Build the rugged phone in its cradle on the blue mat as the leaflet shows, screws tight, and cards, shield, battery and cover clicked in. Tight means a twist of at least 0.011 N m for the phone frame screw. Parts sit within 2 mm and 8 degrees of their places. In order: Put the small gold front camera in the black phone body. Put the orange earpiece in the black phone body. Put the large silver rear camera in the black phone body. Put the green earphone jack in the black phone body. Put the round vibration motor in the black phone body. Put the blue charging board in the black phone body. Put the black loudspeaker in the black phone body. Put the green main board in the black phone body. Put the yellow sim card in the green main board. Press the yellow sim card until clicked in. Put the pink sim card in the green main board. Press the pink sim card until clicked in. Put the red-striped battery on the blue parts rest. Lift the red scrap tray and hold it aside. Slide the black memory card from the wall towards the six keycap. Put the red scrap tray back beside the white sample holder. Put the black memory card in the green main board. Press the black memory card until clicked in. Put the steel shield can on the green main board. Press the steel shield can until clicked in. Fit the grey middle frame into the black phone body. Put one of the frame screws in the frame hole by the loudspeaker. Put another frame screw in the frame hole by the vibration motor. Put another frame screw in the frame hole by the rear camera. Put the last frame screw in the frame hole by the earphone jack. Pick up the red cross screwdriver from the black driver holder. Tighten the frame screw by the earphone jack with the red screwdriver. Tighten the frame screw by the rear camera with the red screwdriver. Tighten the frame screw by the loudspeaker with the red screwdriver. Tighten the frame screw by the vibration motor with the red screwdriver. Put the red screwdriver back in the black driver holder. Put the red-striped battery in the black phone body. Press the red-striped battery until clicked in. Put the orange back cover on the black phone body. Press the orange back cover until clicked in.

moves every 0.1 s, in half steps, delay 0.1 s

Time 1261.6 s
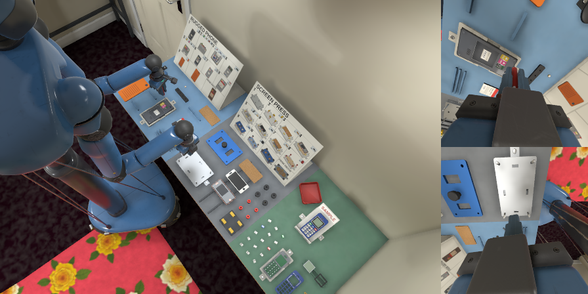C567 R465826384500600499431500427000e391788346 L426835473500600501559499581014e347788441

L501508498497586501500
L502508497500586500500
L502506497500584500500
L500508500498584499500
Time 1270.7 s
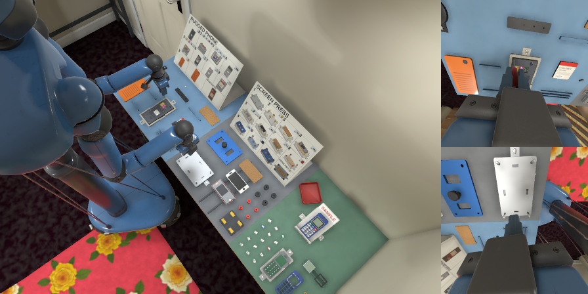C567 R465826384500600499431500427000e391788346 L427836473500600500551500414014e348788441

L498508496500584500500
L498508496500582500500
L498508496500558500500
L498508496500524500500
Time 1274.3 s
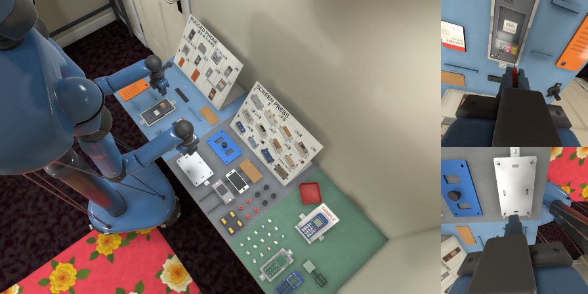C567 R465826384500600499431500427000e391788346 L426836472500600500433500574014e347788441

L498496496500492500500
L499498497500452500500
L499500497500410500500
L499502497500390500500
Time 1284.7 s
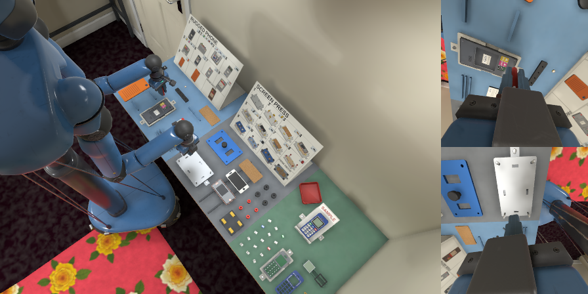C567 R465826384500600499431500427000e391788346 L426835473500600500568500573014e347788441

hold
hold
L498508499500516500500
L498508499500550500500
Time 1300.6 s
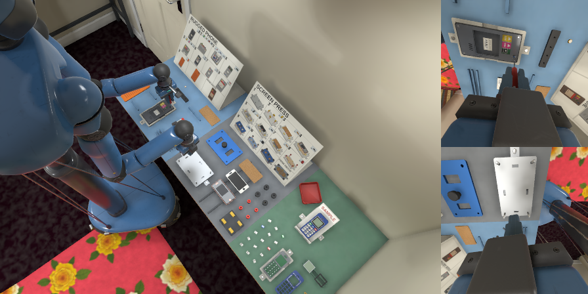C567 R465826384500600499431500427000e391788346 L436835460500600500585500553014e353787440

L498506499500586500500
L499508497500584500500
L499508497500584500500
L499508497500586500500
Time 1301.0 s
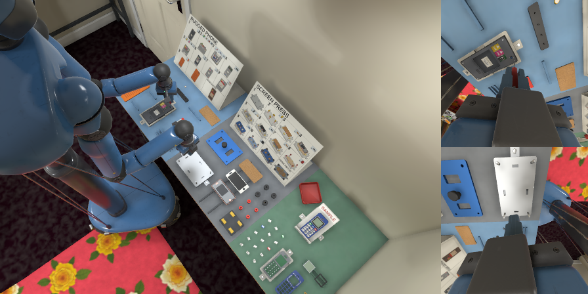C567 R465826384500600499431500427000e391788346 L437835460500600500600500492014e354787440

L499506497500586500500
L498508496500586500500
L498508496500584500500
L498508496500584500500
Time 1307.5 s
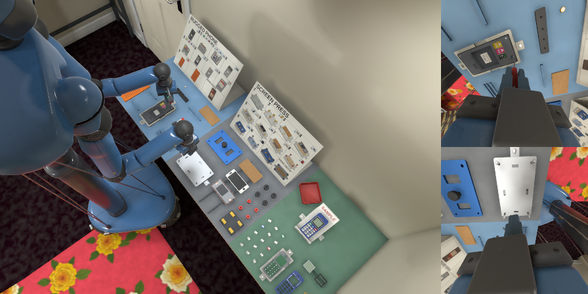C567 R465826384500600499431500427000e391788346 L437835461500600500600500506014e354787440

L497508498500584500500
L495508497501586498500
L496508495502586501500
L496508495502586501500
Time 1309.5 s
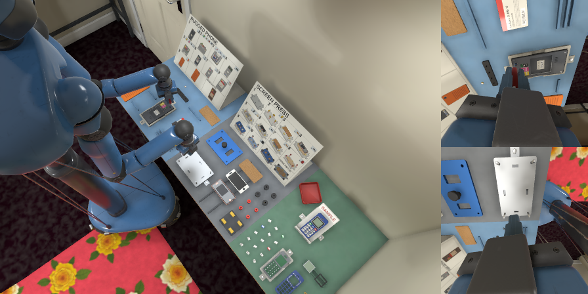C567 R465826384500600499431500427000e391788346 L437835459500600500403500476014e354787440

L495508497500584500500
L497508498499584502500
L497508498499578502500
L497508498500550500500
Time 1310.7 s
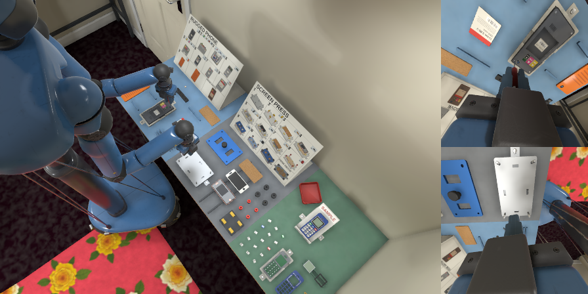C567 R466826384500600499431499427000e391788346 L436835459500600500405500532014e353787440

L499502497500388500500
L499500497500388500500
L499502497500388500500
L498502499500388500500
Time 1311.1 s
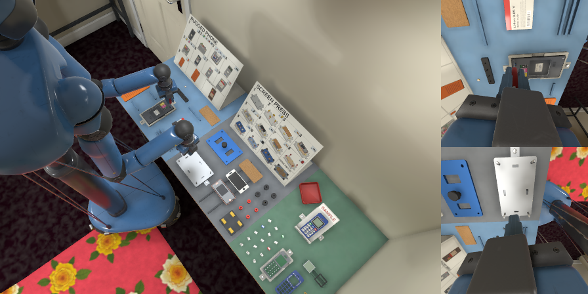C567 R466826384500600499431500427000e391788346 L437835459500600500414500450014e354787440

L498502499500388500500
L498502499500388500500
L498502499500388500500
L498500499500388500500
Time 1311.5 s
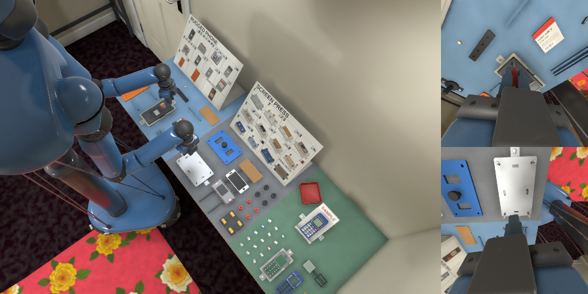C567 R466826384500600499431500427000e391788346 L437835460500600500481500402014e354787440

L498500499500386500500
L497502501500388500500
L496502499500388500500
L496502499500388500500
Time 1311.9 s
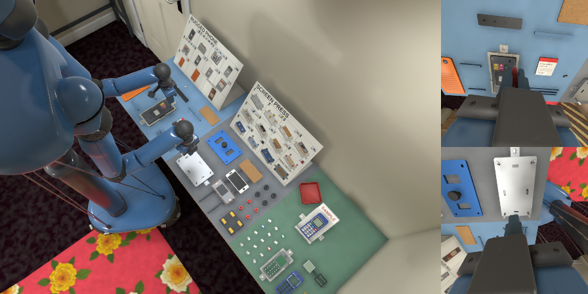C567 R466826384500600499431500427000e391788346 L437835460500600500563500422014e354787440

L496502499500388500500
L495502497500386500500
L495502497500388500500
L497500498500388500500
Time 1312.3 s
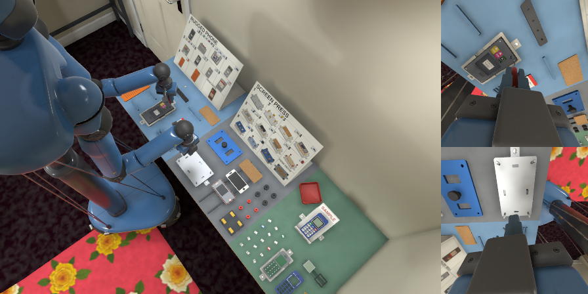C567 R466826384500600499431500427000e391788346 L437835460500600500600500497014e354787440

L497500498500388500500
L495502497500388500500
L495502497500386500500
L498500496502386501500
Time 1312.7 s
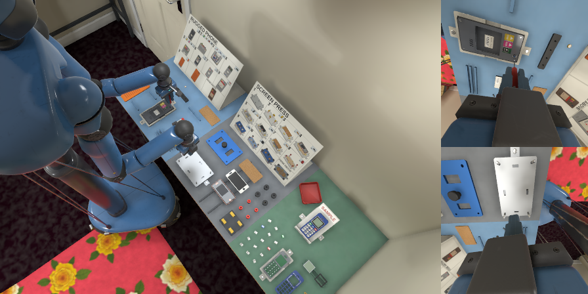C567 R466826384500600499431500427000e391788346 L436835460500600500567500574014e353787440

L499502494502396501500
L496504495501436498500
L496506495501478498500
L497506498500496500500
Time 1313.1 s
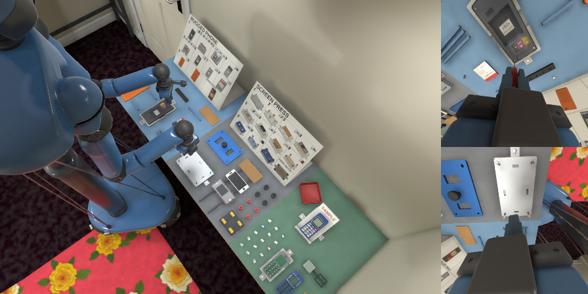C567 R466826384500600499431499427000e391788346 L436835460500600500512500599014e353787440

L498506499
hold
hold
L498506499500520500500
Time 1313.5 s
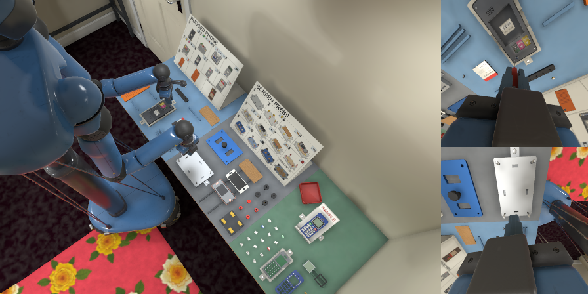C567 R465826384500600499431500427000e391788346 L436836460500600500512500599014e353787440

L498506499500554500500
L498508499500576500500
L497508498501584498500
L498508499501584498500
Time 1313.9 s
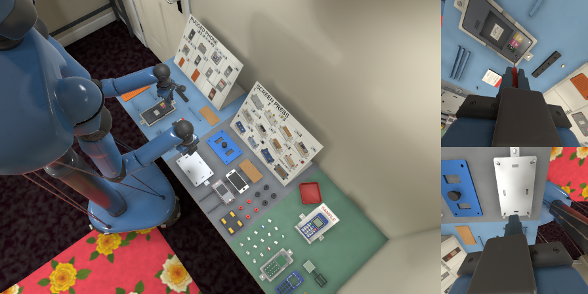C567 R465826384500600499431500427000e391788346 L436836460500600500551500586014e354787440

L499506497500584500500
L499508497500586500500
L499508497500586500500
L499508497500584500500
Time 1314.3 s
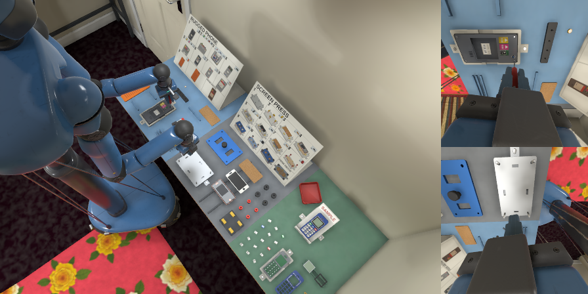C567 R465826384500600499431500427000e391788346 L436836460500600500592500538014e353787440

L499506497500584500500
L499506497500584500500
L499508497498586499500
L499508497498586499500
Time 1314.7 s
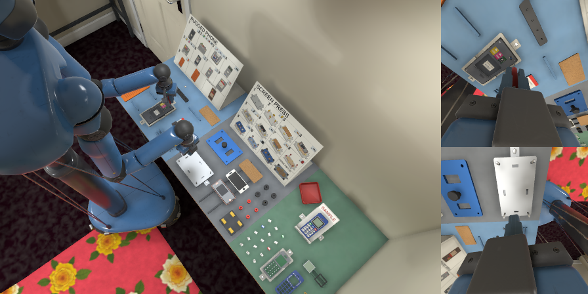C567 R465826384500600499431500427000e391788346 L437836460500600500597500476014e354787440

L501508496500584500500
L501508496500584500500
L499506494500584500500
L498506496498584499500
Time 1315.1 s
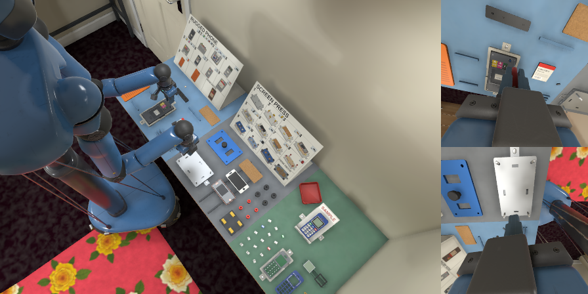C567 R465826384500600499431500427000e391788346 L437836460500600500564500423014e354786440

L498508496498586499500
L499508494500586500500
L499506494500584500500
L499506494500584500500
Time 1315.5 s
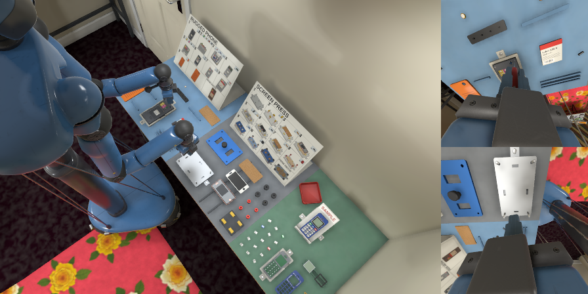C567 R465826384500600499431500427000e391788346 L437836460500600500505500400014e354786440

L498508496498586499500
L496508495498586499500
L496508495498584499500
L496508495500584500500
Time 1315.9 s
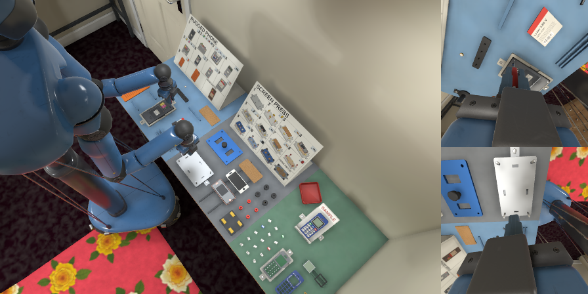C567 R465826384500600499431500427000e391788346 L437836460500600500445500417014e354786440

L496506495500584500500
L496508495500586500500
L496508495500586500500
L495508497498584499500
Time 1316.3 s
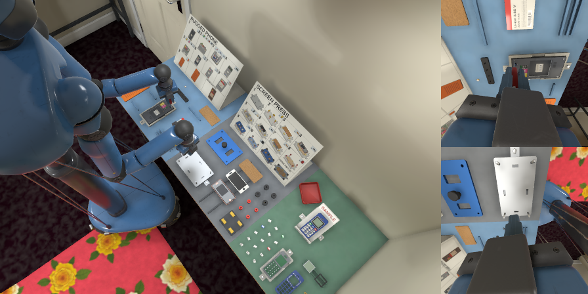C567 R465826384500600499431500427000e391788346 L437836459499600500406499466014e354786440

L495508497498584499500
L495508497500586500500
L495508497500586500500
L495508497500578500500
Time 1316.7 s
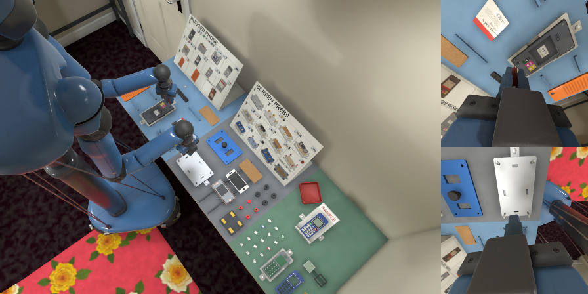C567 R465826384500600499431500427000e391788346 L436836459500600500404500529014e354787440

L497508498500550500500
hold
hold
hold
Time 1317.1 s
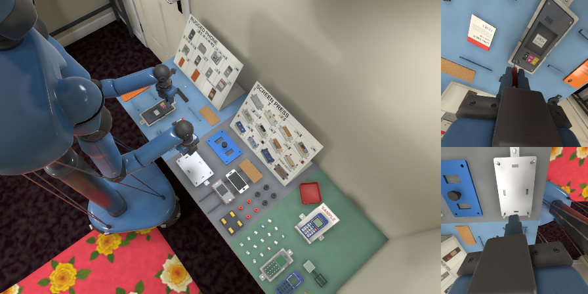C567 R465826384500600499431500427000e391788346 L436836459500600500417500555014e353787440

L498508496500520500500
L497506498500552500500
L497508498500568500500
L497508498500548500500
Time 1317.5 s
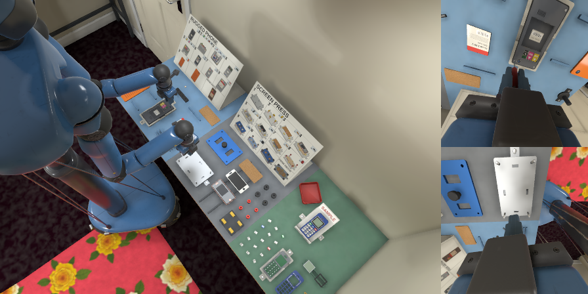C567 R465826384500600499431500427000e391788346 L436836460500600500433500574014e353787440

hold
hold
hold
L498494499
L498490496500494500500
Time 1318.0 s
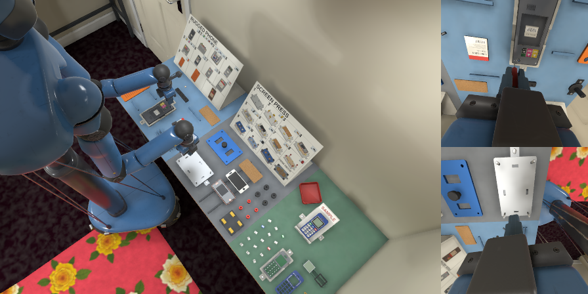C567 R465826384500600499431500427000e391788346 L436836460500600501444500583014e353787440

L501492496500454500500
L499498494500410500500
L498500496500390500500
L499502497500388500500
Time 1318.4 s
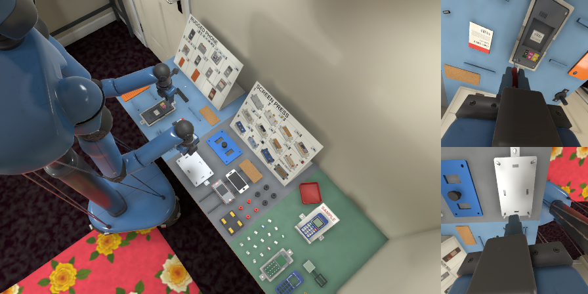C567 R466826384500600499431499427000e391788346 L437834459500600500419500558014e354787440

L499502497500388500500
L499502497500388500500
L499502497500388500500
L498502499500386500500
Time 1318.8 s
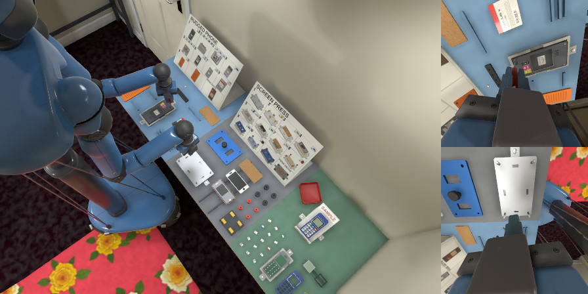C567 R466826384500600499431500427000e391788346 L437834459500600500403500476014e354787440

L498502499500386500500
L498502499500388500500
L498502499500388500500
L498502499500386500500
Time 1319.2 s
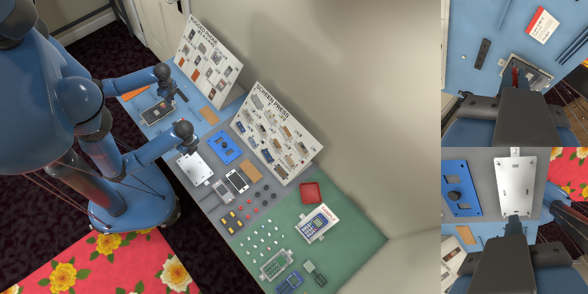C567 R466826384500600499431500427000e391788346 L437834460500600500456500410014e354786440

L498500499500388500500
L498500499500388500500
L497502501500388500500
L496502499500388500500
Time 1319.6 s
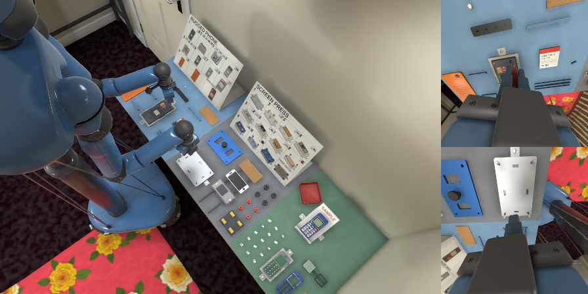C567 R466826384500600499431499427000e391788346 L437834460500600500540500408014e354786440

L496502499500386500500
L497502498500386500500
L497502498500386500500
L495502497500388500500
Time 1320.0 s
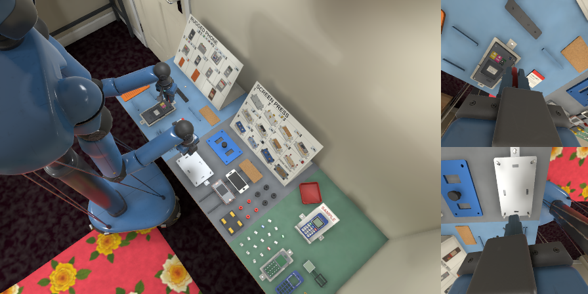C567 R466826384500600499431500427000e391788346 L437834460500600500596500471014e354787440

L495500497500388500500
L495500497500396500500
L497502498500436500500
L498502499500478500500
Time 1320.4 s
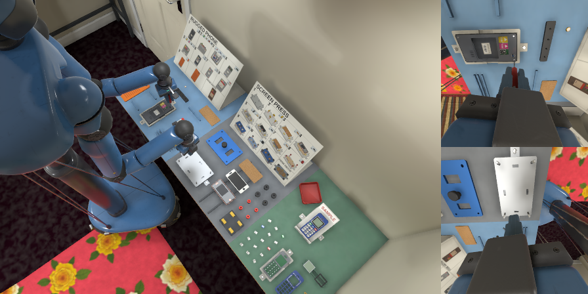C567 R466826384500600499431500427000e391788346 L436834460500600500586500552014e354787440

hold
hold
hold
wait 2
L495504497
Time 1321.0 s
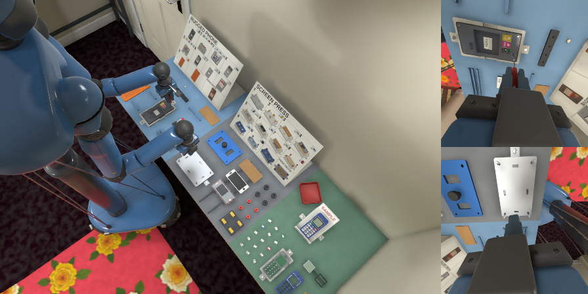C567 R466826384500600499431500427000e391788346 L437834461500600500580500560014e354787440

L495508497
L496510495
L498508496
L497508498
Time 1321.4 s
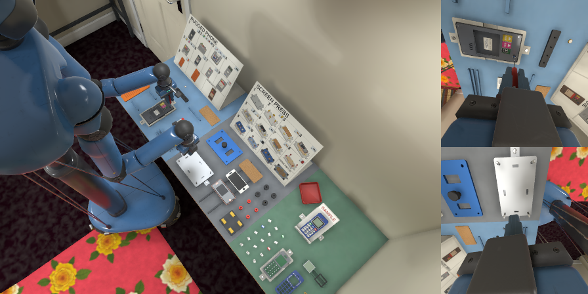C567 R466826384500600499431500427000e391788346 L436835460500600500580500560014e353787440

hold
L497508498
hold
hold
L497508498502518501500
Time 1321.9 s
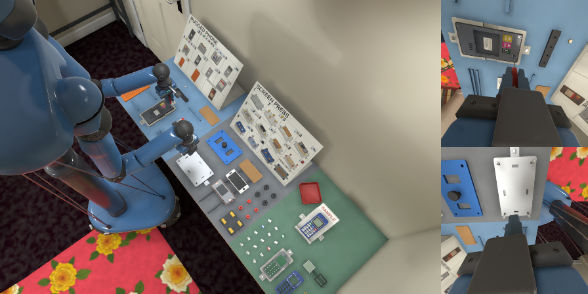C567 R465826384500600499431500427000e391788346 L436835460500600500580500560014e353787440

L497506498502552501500
L497506498500574500500
L497506498500580500500
L498506496500582500500
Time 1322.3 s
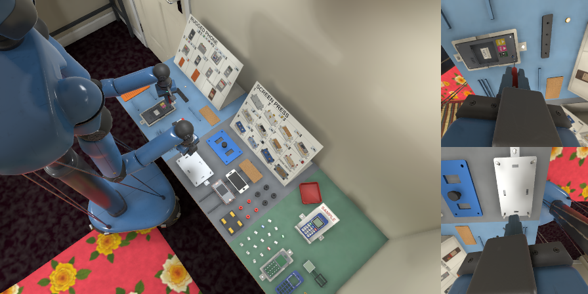C567 R466826384500600499431500427000e391788346 L436835460501600500597500523014e353787440

L498508496500584500500
L499508497500584500500
L499508497500584500500
L499508497500584500500
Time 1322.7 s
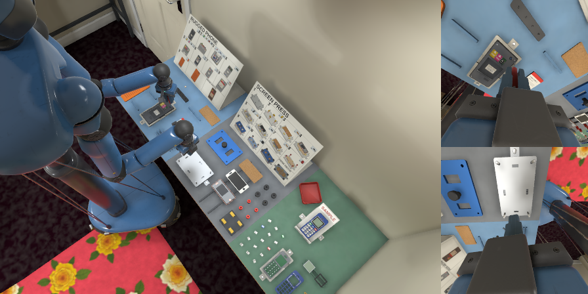C567 R465826384500600499431500427000e391788346 L437835460500600500592499461014e353787440

L498506496500582500500
L498508496500582500500
L498508496500564500500
L498508496500532500500
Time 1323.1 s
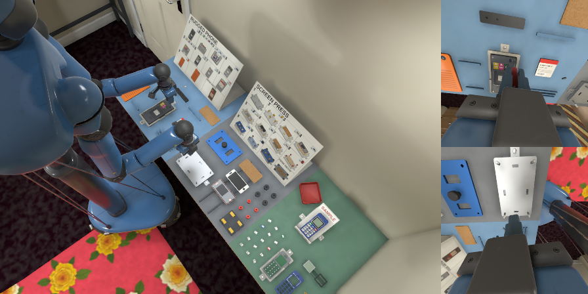C567 R465826384500600499431500427000e391788346 L437835460500600500554500416014e354787440

hold
hold
L498508496500506500500
L498508496500534500500
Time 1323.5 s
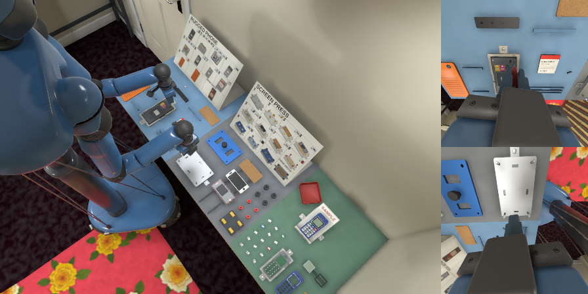C567 R465826384500600499431500427000e391788346 L437835460500600500546500411014e354787440

L498508496500566500500
L498508496500576500500
L496508495500566500500
L496506495500558500500
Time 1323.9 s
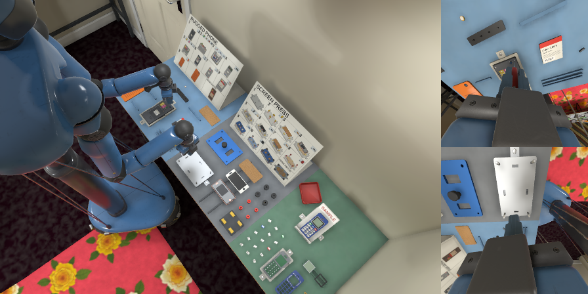C567 R465826384500600499431500427000e391788346 L437835460500600500503500400014e354787440

L496508495500556500500
L499508494499560502500
L499508494499572502500
L497508493498582499500
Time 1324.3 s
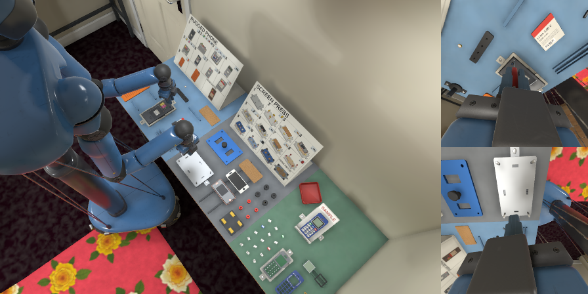C567 R465826384500600499431500427000e391788346 L437835460499600500459500409014e354786440

L497508493498584499500
L496506495498584499500
L498506496498584499500
L495508497498584499500
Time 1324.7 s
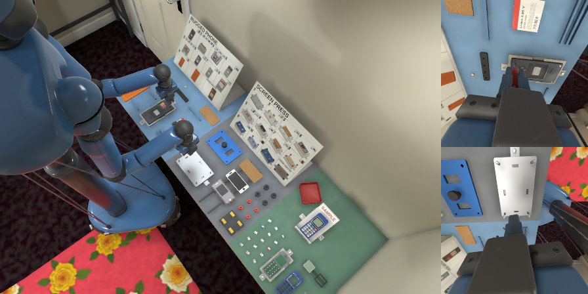C567 R465826384500600499431500427000e391788346 L437835459500600500413500451014e354787440

L495508497500584500500
L495508497500584500500
L495508497500584500500
L495508497500578500500
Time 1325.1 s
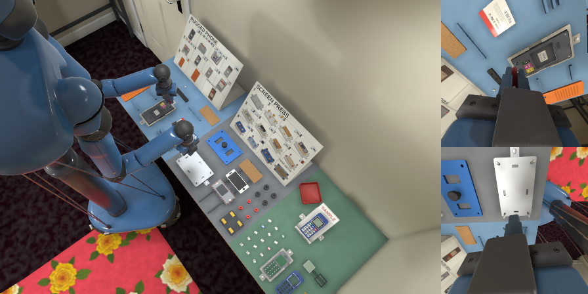C567 R465826384500600499431500427000e391788346 L436835459500600500401500512014e354787440

L495508497500548500500
L497508498500518500500
hold
hold
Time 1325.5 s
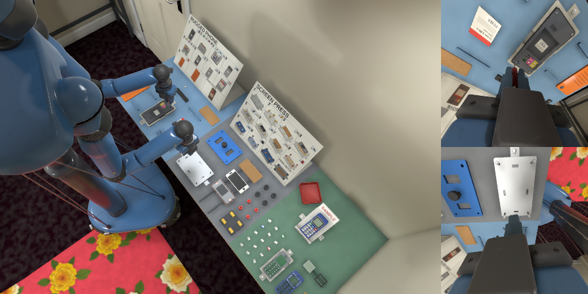C567 R465826384500600499431500427000e391788346 L436835459500600500409500541014e353787440

L497508498500504500500
L497508498500530500500
L494508498500560500500
L494508498500572500500
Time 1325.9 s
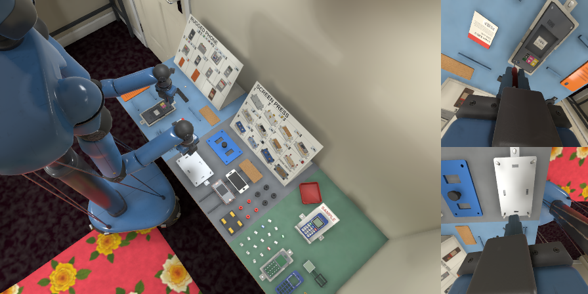C567 R465826384500600499431500427000e391788346 L436835459500600500416500555014e353787440

L498508496501568503500
L498508496501542503500
L498508496500516500500
hold
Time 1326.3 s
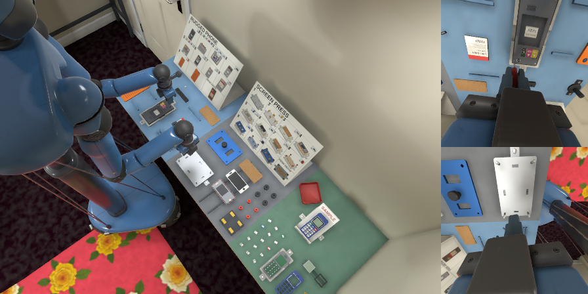C567 R465826384500600499431500427000e391788346 L436835460500600501444499583014e353787440

hold
L497496498
L498492496500492500500
L499494497500452500500
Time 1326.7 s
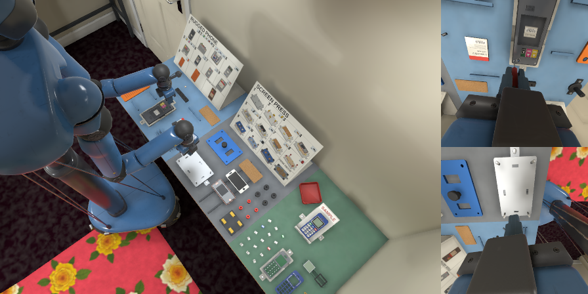C567 R465826384500600499431500427000e391788346 L436835460500600500443500582014e353787440

L501498496500410500500
L498500496500394500500
L498502496500390500500
L499502497500388500500
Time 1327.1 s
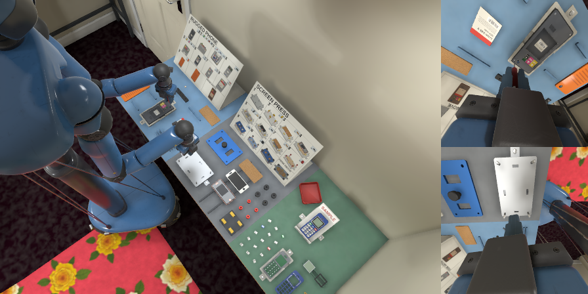C567 R466826384500600499431500427000e391788346 L436834459500600500405500530014e354787440

L499502497500388500500
L499502497500388500500
L498502499500388500500
L498502499500390500500
